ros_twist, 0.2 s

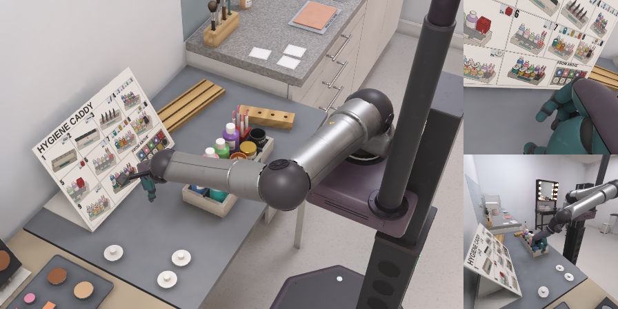R 548 257 151, 5 4 -100, 80 -60 2, 17, tips 15 25 124, 15 69 126, 6 44 75, -10 40 67, -21 40 60. Base. Camera -170 1067 1357, 35 -61 -71, -87 -49 0

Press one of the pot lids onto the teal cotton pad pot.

twist: {linear: {x: 0.064, y: 0.219, z: -0.077}, angular: {x: -0.07, y: 0.06, z: 0.13}}
gripper: {position: 0.017}
thumb: {thumb_x: 0.000, thumb_y: 0.000, thumb_z: 0.000}
index: {index_x: 0.000, index_y: 0.000, index_z: 0.000}
middle: {middle_x: 0.000, middle_y: 0.000, middle_z: 0.000}
ring: {ring_x: 0.000, ring_y: 0.000, ring_z: 0.000}
little: {little_x: 0.000, little_y: 0.000, little_z: 0.000}
cmd_vel: {linear: {x: 0.000, y: 0.000}, angular: {z: 0.00}}
